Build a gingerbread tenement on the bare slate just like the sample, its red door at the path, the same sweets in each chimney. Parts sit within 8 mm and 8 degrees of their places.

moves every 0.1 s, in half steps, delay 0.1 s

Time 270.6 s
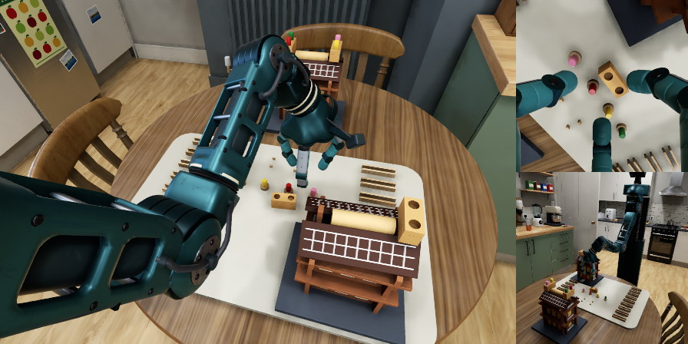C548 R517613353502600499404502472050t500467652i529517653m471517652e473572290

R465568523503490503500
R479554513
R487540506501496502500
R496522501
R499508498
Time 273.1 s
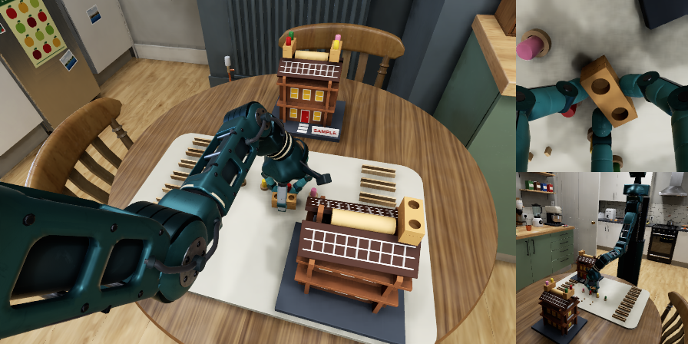C548 R510639358500600501406500466025t500481650i522513653m485509650e471573290

R500498500t500508497
R500486500
R500470500
R500454500
R500446500
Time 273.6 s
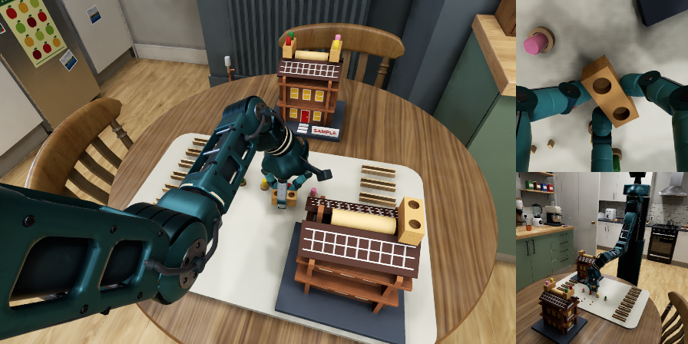C548 R510635357500600501406500466024t500482650i523513653m485508650e471573289

R500456500
R501472502
hold
R501496502
hold
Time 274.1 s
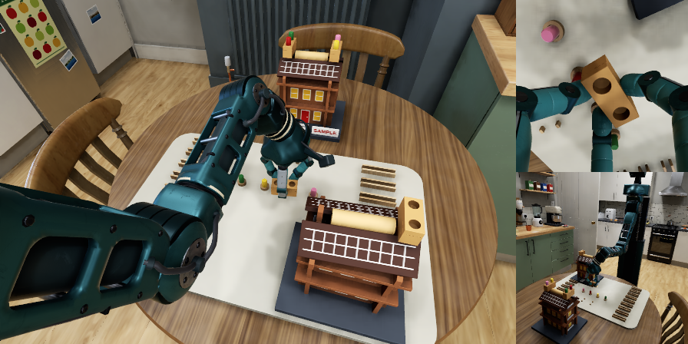C548 R510627358500600501406500466024t500482650i523513653m485508650e471573289

hold
R499494498
R499482498e499482498
R500466500e500464500
R501452502e500454500
R500446500e500456500
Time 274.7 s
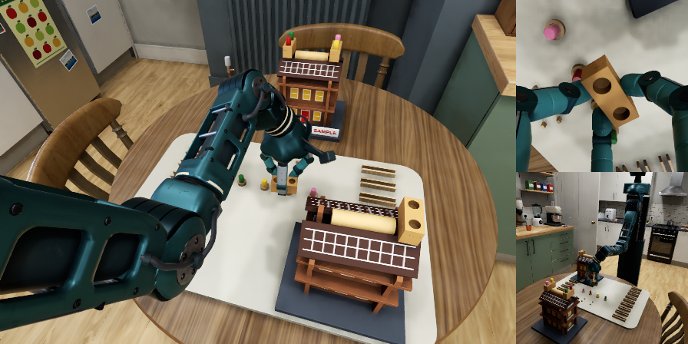C548 R510623358500600501406500466024t500482650i523513653m485508650e471570289

R500448500e500456500
R500458500e500458500
R500476500e499462498
hold
hold
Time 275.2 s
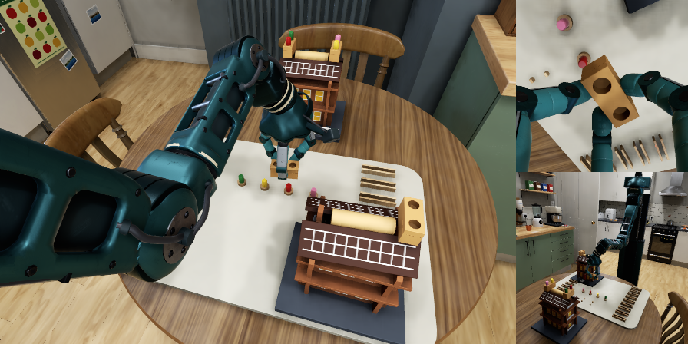C548 R510611358500600501406500466024t500482650i523513653m485508650e471559289

hold
hold
hold
R499490498507508502500
R499480498515516508500
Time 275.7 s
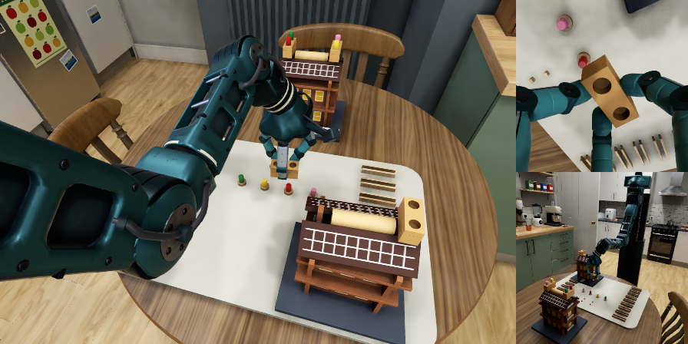C548 R510611358500600502405500468024t500482650i523513653m485508650e470558289

R501470496523528514500
R503466495530538516500
R502464493535546521500
R502462491538552524500
R501462489541556525500
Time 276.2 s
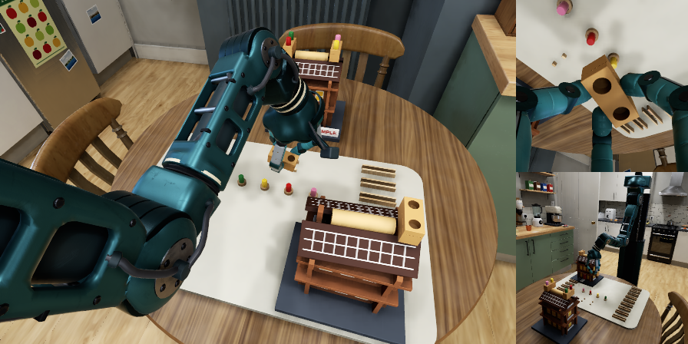C548 R510603357491596528400491496024t500482650i523513653m486508650e471561283

R500466487541556525500
R500468487541556525500
R500470487539556526500
R498472486540556528500
R500476485540556528500
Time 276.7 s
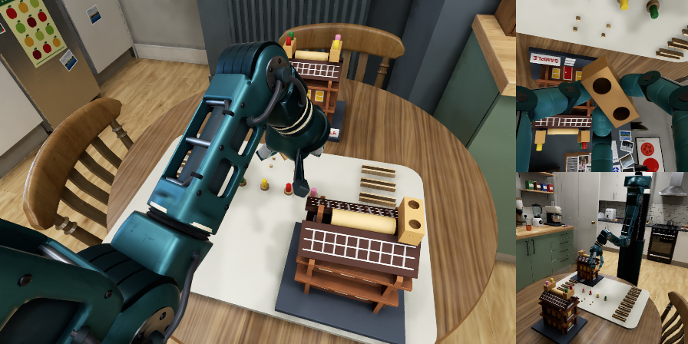C548 R510594355495576565415463537024t500482650i523513653m486508650e468565271

R499476484538558528500
R499476484538558528500
R499478482536558529500
R499482482536558529500
R498484480536558529500
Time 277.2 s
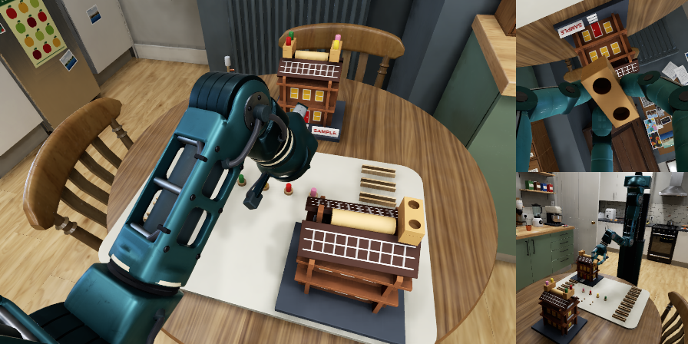C548 R510587351518552584454429553024t500482650i523513653m486508650e461567259

R498486478536558531500
R500486477534558532500
R501486477532558532500
R501488477532558532500
R499490475531558535500
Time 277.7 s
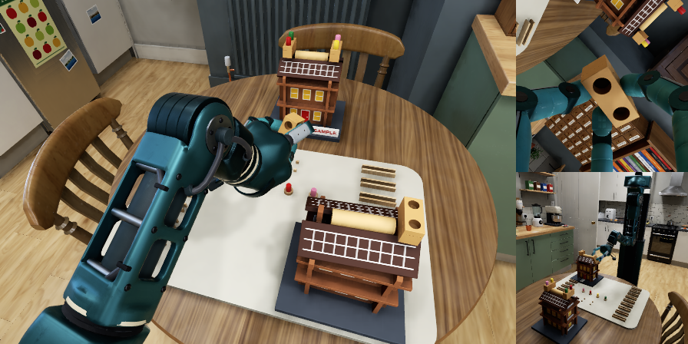C548 R511583345550535579502408540024t500482650i523513653m486508650e456567251

R499492475531558535500
R501492475531560535500
R503494474529560535500
R503492474528558538500
R503494474528558538500
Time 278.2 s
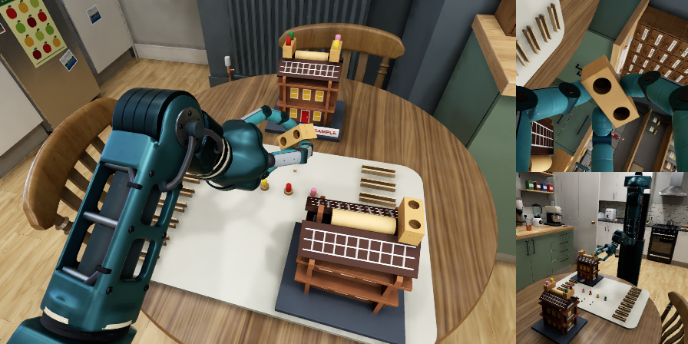C548 R512581338576537554543410501024t500482650i523513653m486508650e456567248

R502494472526560538500
R504494472526560538500
R504496472526558538500
R505496469524558539500
R505496469523558541500
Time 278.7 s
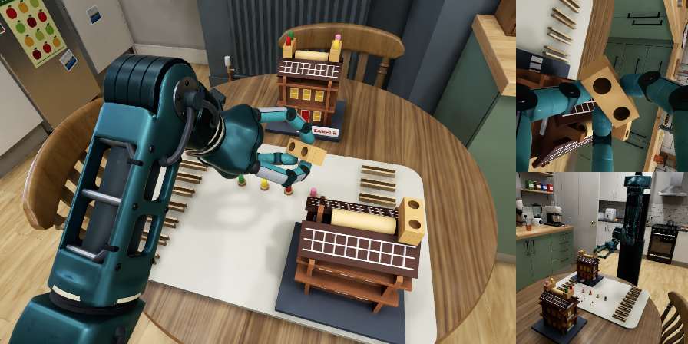C548 R513580329579558520559437450024t500482650i523513653m486508650e458567254

R507498467523558541500
R507498467521558542500
R508498464519558542500
R509498466519556542500
R507502469516550539500
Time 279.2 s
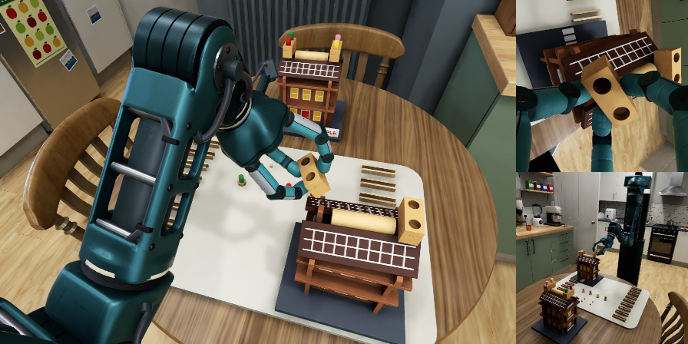C548 R514581320559581498544467416024t500482650i523513653m486508650e461567260

R507504475515544535500
R506506484510534528500
R502506491508524519500
R499504496503514510500
R500500500
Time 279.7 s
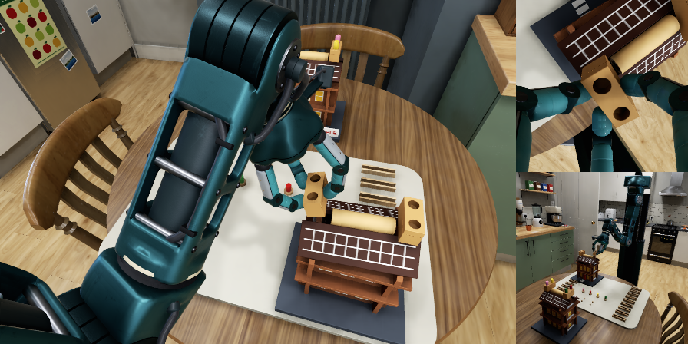C548 R515582315534594493521485403024t500482650i523513653m486508650e465566263

hold
hold
R504510499
R507518496
R509518495501500502500
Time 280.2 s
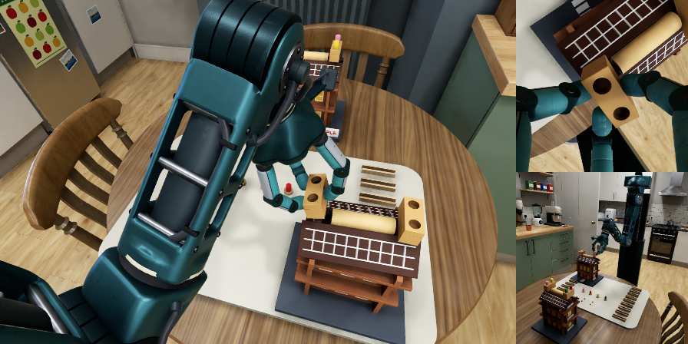C548 R515584315534594492520485403024t500482650i523513653m486508650e465566263

R510512497501500504500
R510508497505500515500
R510508497509500529500
R510506499510500535500
R510508497508500535500
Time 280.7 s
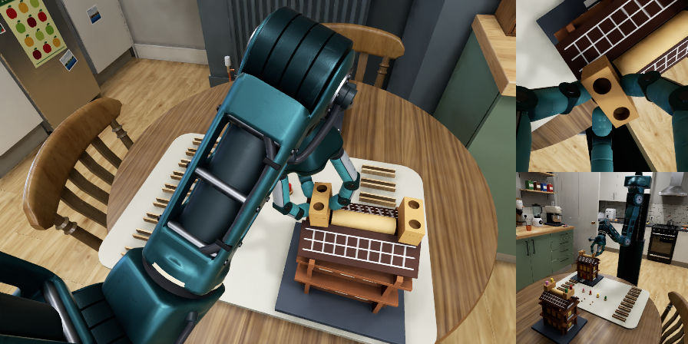C548 R517587315520598496521492403024t500482650i523513653m486508650e468566263

R506504498507500523500
hold
hold
hold
hold
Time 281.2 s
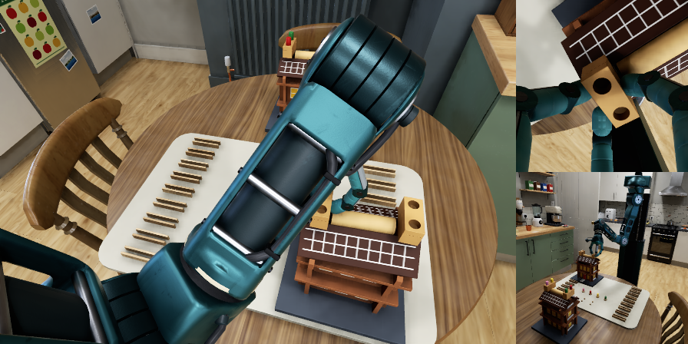C548 R518587314507600500522498402024t500482650i523513653m486508650e473565264

R501500502
R504500505
R502500508
R502500506
hold
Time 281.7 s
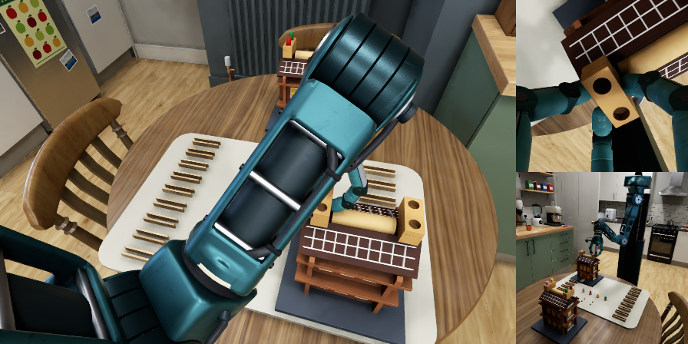C548 R518588315507600500522498402024t500482650i523513653m486508650e473565265

R501500502
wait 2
Rm512493493
Rt500502499i484491493m506497497
Rt500492502i496498498m495503501
Rt500485503i505503500m487508503
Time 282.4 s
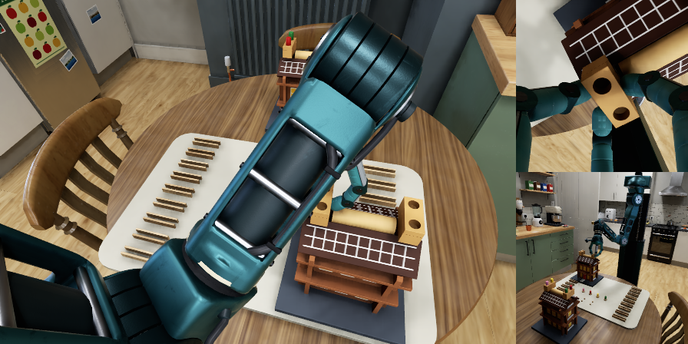C548 R518588316507600500522498402025t500482650i523513653m485508650e473565265

Rt500485503i506504500m485509503
Rt500488501i507504500m486508502
Rt500496500i503502500m494503500
Rt500500499m499500500
R500498500t500502500
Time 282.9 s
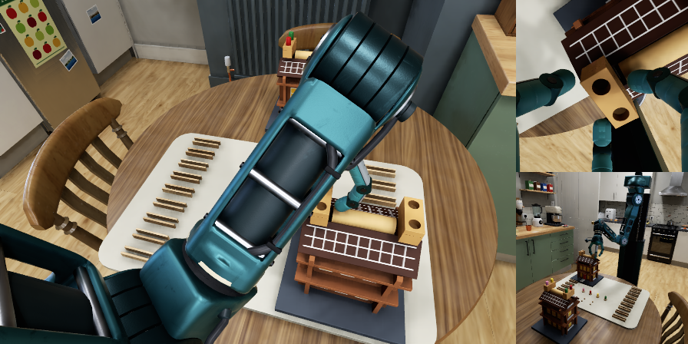C548 R518588316507600500522498402052t500465652i529517653m470518653e473565265

R500488500
R500474500t500502500i497498500m502499500
R501466502t500507500i492496500m507496500
R500464506t500512500i489494500m511494500
R497474526t500512500i490494500m511494500
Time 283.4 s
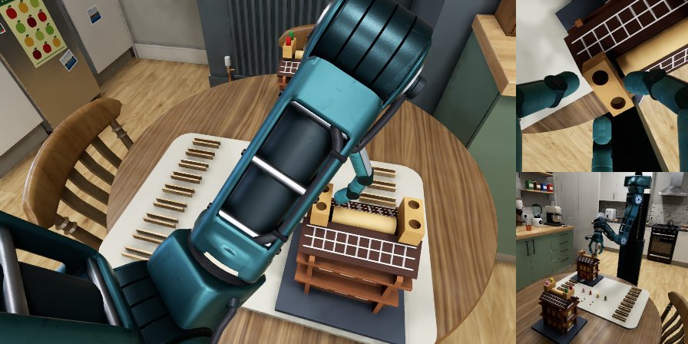C548 R518581316507600500522498402038t500473652i523513653m476514653e476564267

R493488548t500502499i496498498m504498498
R492510571t500507497i490494495m510494495
R490526586t500501500i499499500m502499500
R490540595501502502500t500507499i493496498m507496498
R491552597501506502500t500509497i489494495m511494495
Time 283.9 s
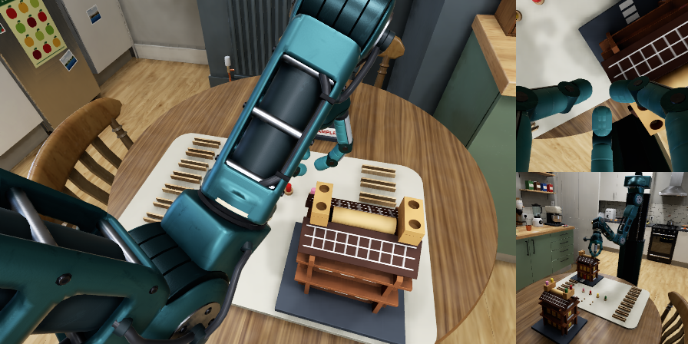C548 R516583332507600499522498402019t500481651i515509651m485509651e478562274

R490562593501508502500t500499501i502501501m499501501
R490570586503510503500t500500501i500500501m500500501
R492578579503510503500t500495503i508504505m492504505
R494586573503510503500
R495594560503510503500m496502502
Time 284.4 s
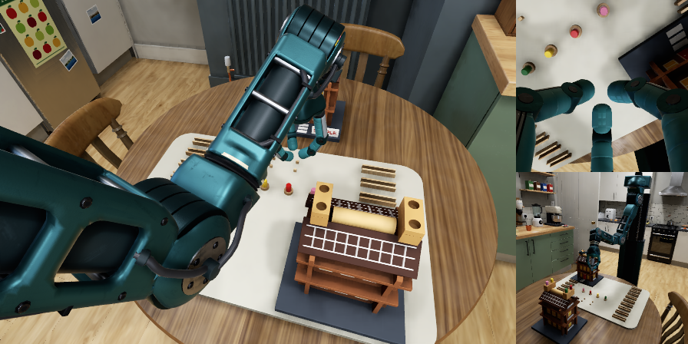C548 R514601355503600498514498401016t500483652i514508652m486508652e479559284

R496598549505510503500
R497594532505508503500
R497582520502506501500
R499564511
R501546504502502499500
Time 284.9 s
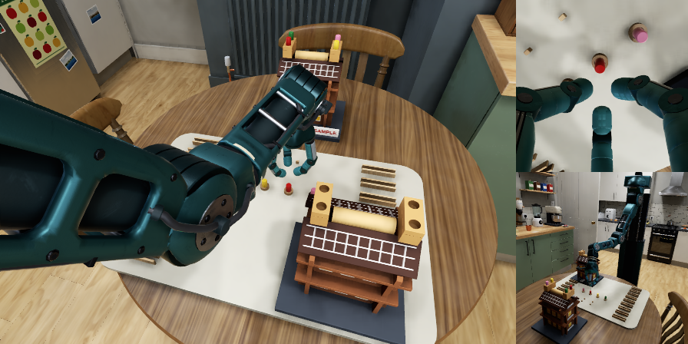C548 R513625365500600499507499400020t500482653i516509653m484509653e481554292

R502524499
R500508500502502499500
hold
R499500498
hold
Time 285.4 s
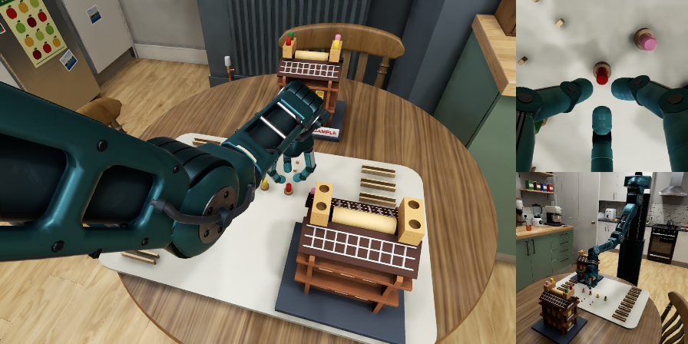C548 R513628365501600500506500400020t500482653i516509653m484509653e481554292

R500502500
R501514502
R501528502
R502534499
R500532500t500503500i497498500m503498500
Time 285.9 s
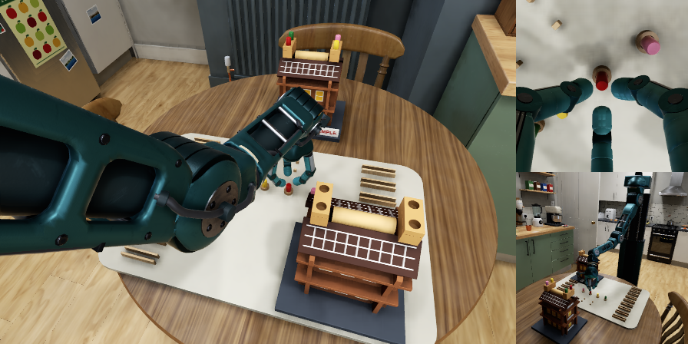C548 R513632365500600500506500400020t500482653i516509653m484509653e481553293

R500528500t500505500i495497500m505497500
R500524500t500505500
R500514500t500503499i495497498m505497498
Rt500510495i486492492m514492492
Rt500516492i480488487m520488487
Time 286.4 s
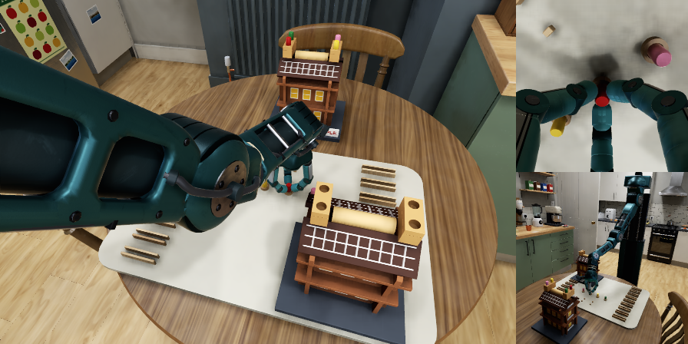C548 R513638365500600500506500400010t500486652i512507653m488507653e483550297

Rt500514492i482489488m518490488
Rm518490488
Rt500513493m517490489
hold
Rt500514493i482489488m518489488
hold
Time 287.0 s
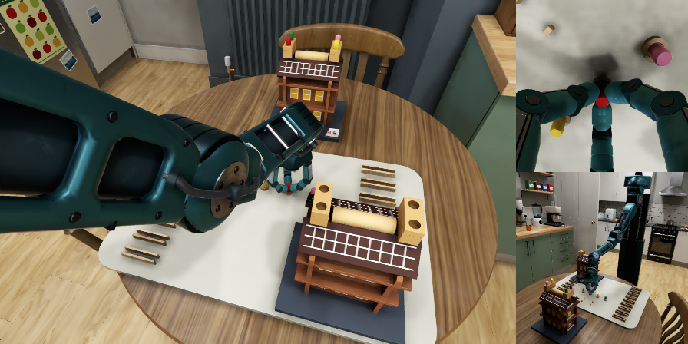C548 R513638365501600500506500400007t500488651i510506652m489506652e483551297

hold
R500490500
R502480499t500513493m517490489
R508466498502500501500i483490489
R515456495502502501500
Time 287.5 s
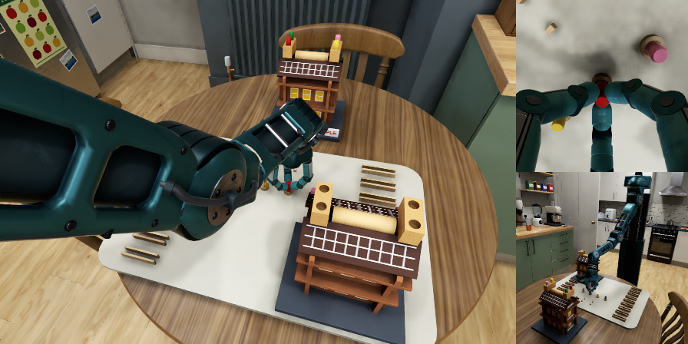C548 R513635365500600500506500400007t500488652i510506652m489506652e483552295

R529442491501504504500
R544430485501506504500
R555422475501506504500
R559420466501506504500
R561418459503506503500
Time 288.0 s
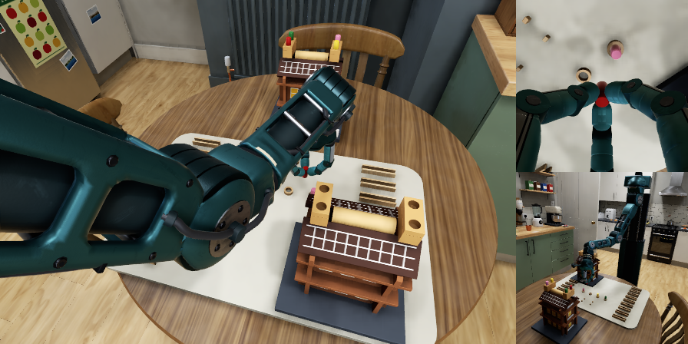C548 R523618361498600502502502400007t500488652i510506652m489506652e484554290

R559422451503508503500
R554424444501506502500t500512493m516491490
R551426441499506502500
R550430435498506501500
R545432428499506498500t500513493m517490489
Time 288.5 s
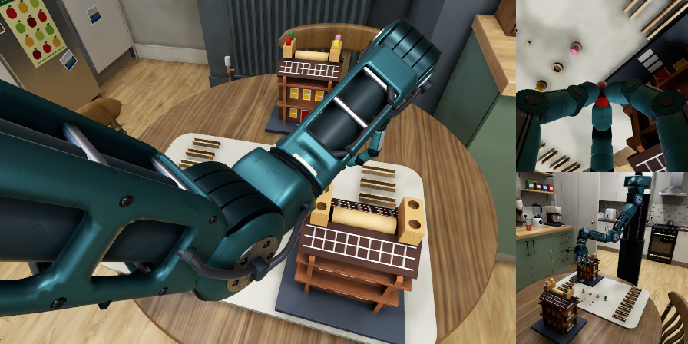C548 R538598347496600505496504400007t500488651i510506652m489506652e490554284

R539436422498504499500t500514493i482489488m518489489
R536438418498504499500
R531442416495506497500
R526448413495506497500
R519458417495504497500
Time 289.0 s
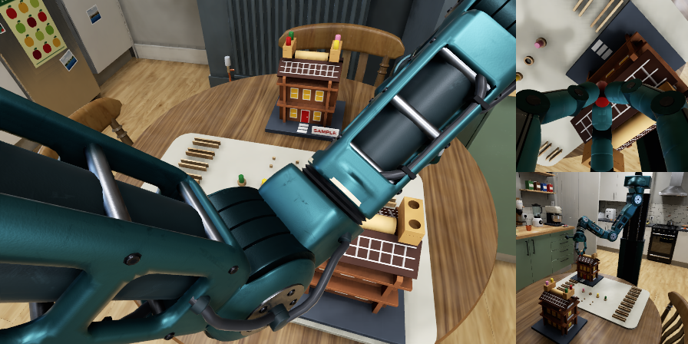C548 R547582326499600503491503400007t500488652i510506652m489506652e495554277

R514470427495504497500t500513493i483490489m517490489
R509488445495502497500t500512493i484490489m516491489
R506500463496502499500t500512494i484490490m516491490
R503504480i484490490
Rt500513493i483490489
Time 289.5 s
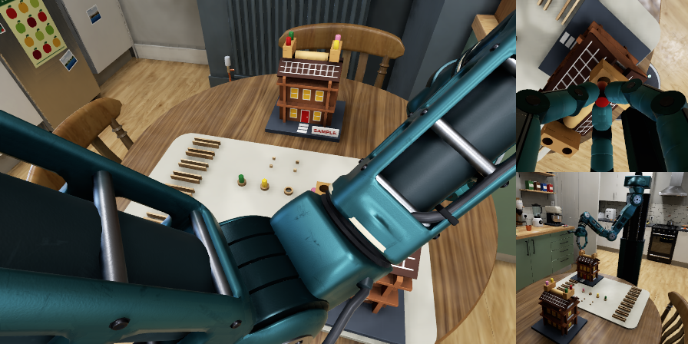C548 R550577311501600501489501401007t500488652i510506652m489506652e497555271

Ri484490489
hold
hold
R499504502
R499510502
R499512502499500502500
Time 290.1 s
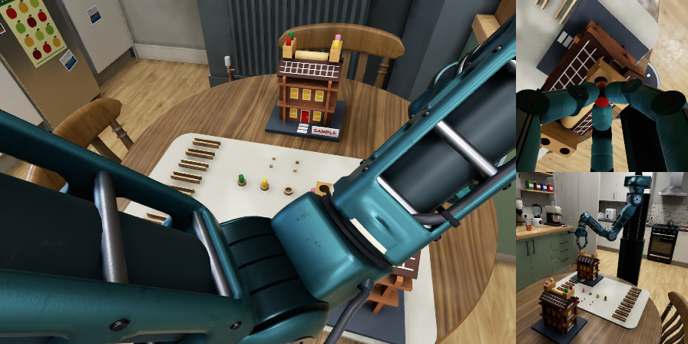C548 R550577310501600500489500401007t500488652i510506652m489506652e497555271

R500512500
R500512500500500500500
R500512500
R500510500
R500508500
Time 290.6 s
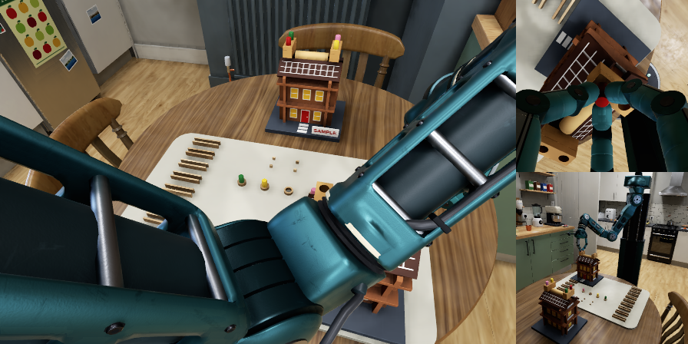C548 R550580311500600500489500401007t500488652i510506652m489506652e496556270

hold
hold
hold
Rt500506497i492495495m508495495
Rt500499500i499500500m501500500
Ri501500500m499500500
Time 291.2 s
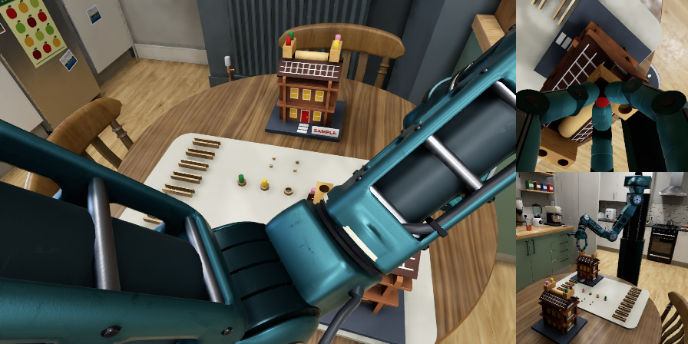C548 R550582311500600500489500401008t500488652i511506652m489506652e496556270

Rt500499500i501501500m499501500
Rt500498500i502501500m498501500
Rt500497500
Rt500497500i503501500m498501500
Rm498501500
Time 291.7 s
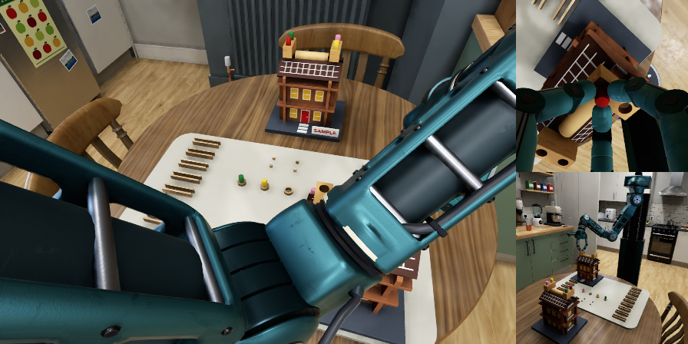C548 R550581311500600500489500401014t500484652i513508652m487508652e496556270

Rt500498500i502501500m498501500
Ri502501500m498501500
R498492501
R498480501
R500472500499498498500
R500470500499494496500
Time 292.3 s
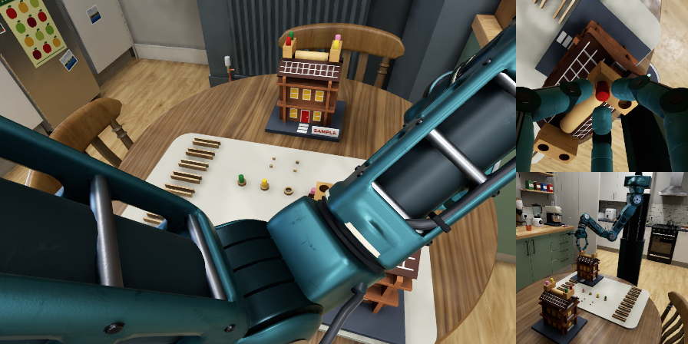C548 R550578311501600500489500401020t500482652i516509652m484509652e497556271

R497474503497486488500
R490484509493474477500
R481494514488462468500
R475500520485454463500
R468506524484448459500
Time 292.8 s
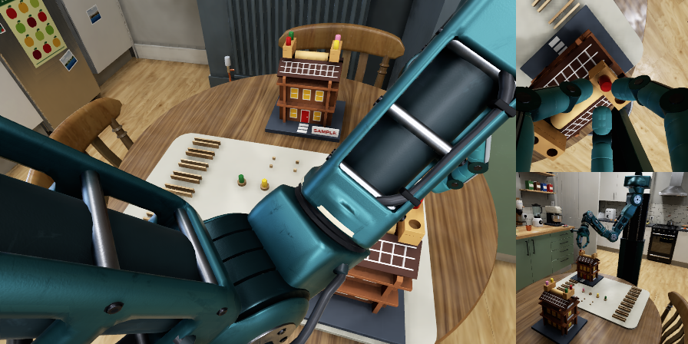C548 R548574313519598496510494401020t500482652i516509652m484509652e494557272

R465510529483444457500
R463514530481442458500
R462516532481442458500
R460520533482442460500
R462520532482442460500
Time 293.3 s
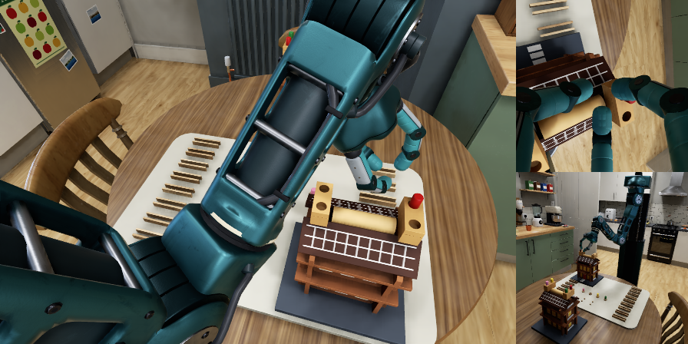C548 R540577321556583501550467420020t500482652i516509652m484509652e478563271

R462520532480442462500
R462522532480440462500
R462524532480440462500
R461526530479440464500
R463526532479440464500
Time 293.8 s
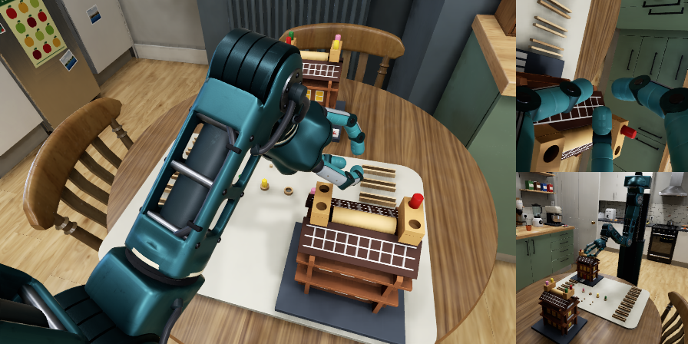C548 R529583330576559527565432466020t500482652i516509652m484509652e463567261

R463526532479438464500
R463526532478438467500
R465524531478438467500
R465526531476438468500
R465526531476438469500
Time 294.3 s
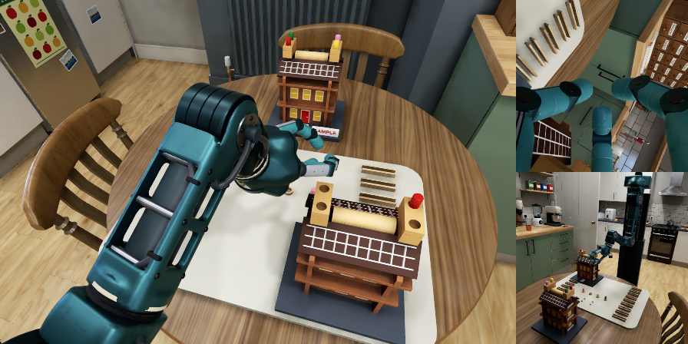C548 R521589339570545555549413509020t500482652i516509652m484509652e458567255

R465526531476438469500
R467526531476438469500
R468526532474438470500
R470524532474438470500
R470526532474438470500
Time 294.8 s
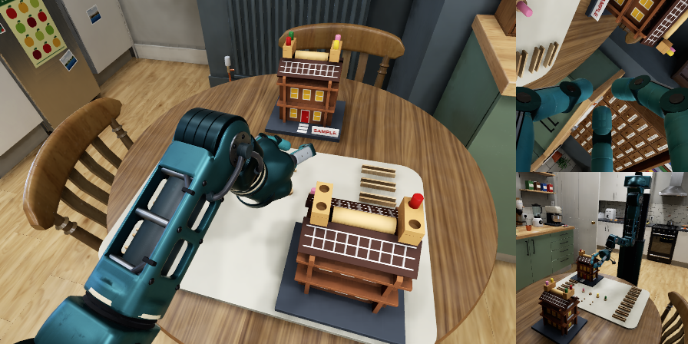C548 R511595348545544578508411546020t500482652i516509652m484509652e457567253

R470526532474438470500
R470526532473438473500
R470526532473438473500
R470526532473438471500
R470526532473438471500
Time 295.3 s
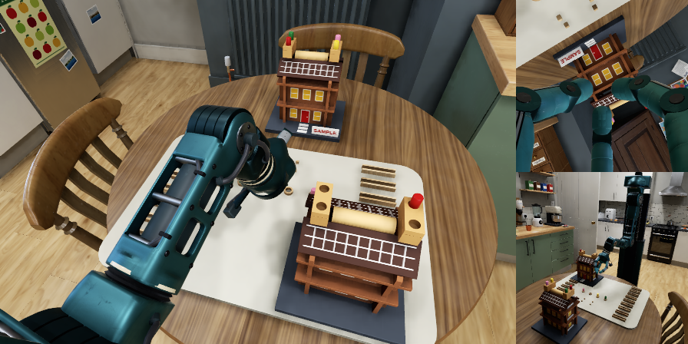C548 R503603356511556582456429555020t500482652i516509652m484509652e460567258

R472526531471438473500
R472528531471438473500
R474528531471440471500
R471528529471440471500
R471528529471440471500
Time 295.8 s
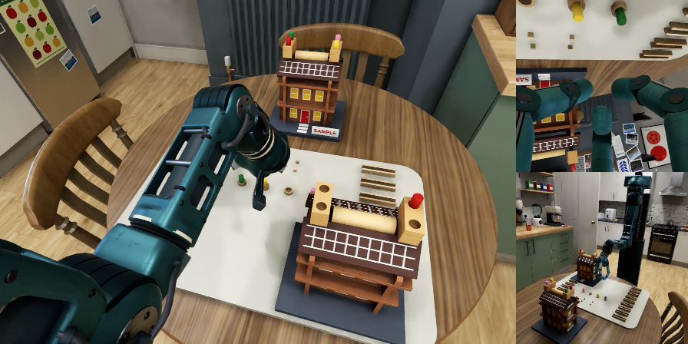C548 R495611364487576564416457534020t500482652i516509652m484509652e464565270

R473528529471438471500
R475530528469440472500
R475532528469440472500
R476532526471440471500
R478532523470440469500
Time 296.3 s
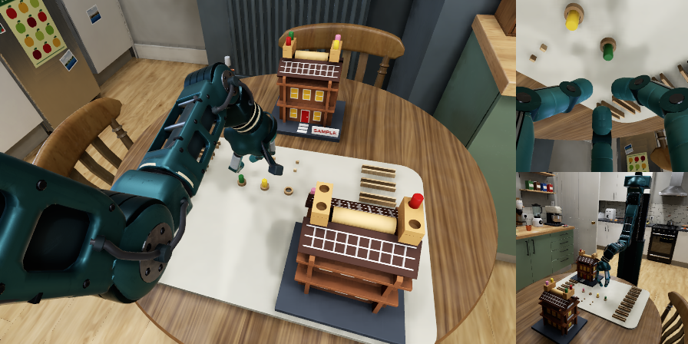C548 R487620371483595527402487484020t500482652i516509652m484509652e465559288

R480532518473446471500
R486532515476452474500
R490528509479460479500
R493520506485470484500
R499512502491482490500
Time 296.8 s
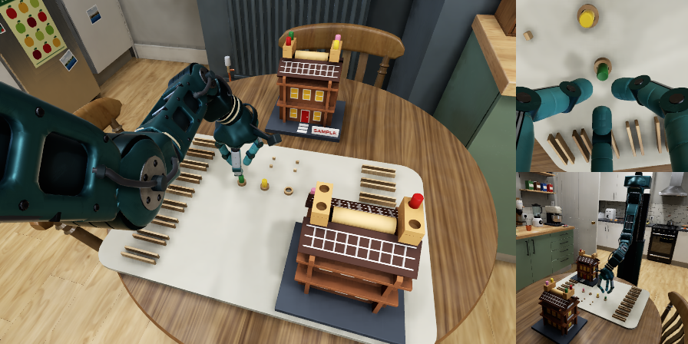C548 R484627373497600503414499449020t500482652i516509652m484509652e463554298

R500506500
R500502500500498500500
hold
hold
R500512500
R500526500
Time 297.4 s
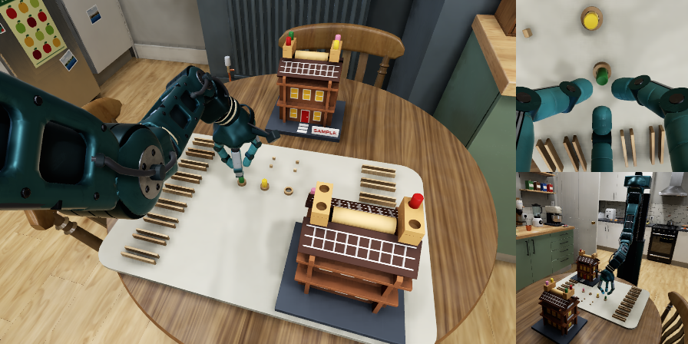C548 R484629373500600500417500444020t500482652i516509652m484509652e462553300

R500534500
R500534500t500502500i498499500m502499500
R500530500t500504500i496498500m504498500
R500522500
R500512500t500504500i496498500m504497500
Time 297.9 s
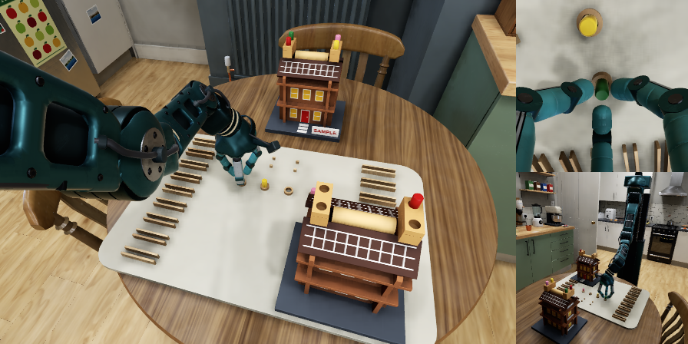C548 R484637373500600500417500445015t500484652i514508652m486508653e463549305

R500504500t500502499i496498498m504498498
Rt500511495i485491491m516491491
Rt500520488i475485481m525485481
Rt500522487i473484479m527484479
Ri474485480
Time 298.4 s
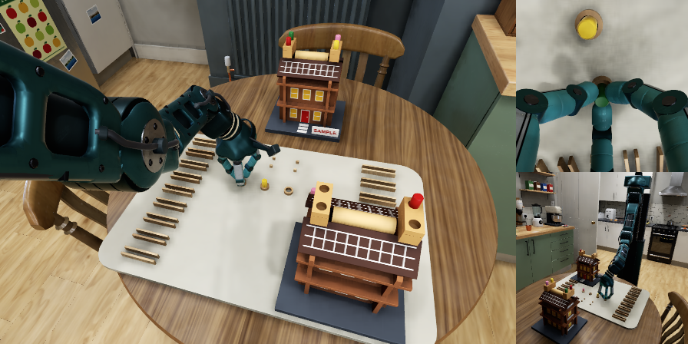C548 R484638373500600500417500445007t500488651i510506651m490506651e463549306

Rt500520488i475485481m526485480
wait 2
R500492500
R500480500
R502464499
R503450495
R509434487499502502500
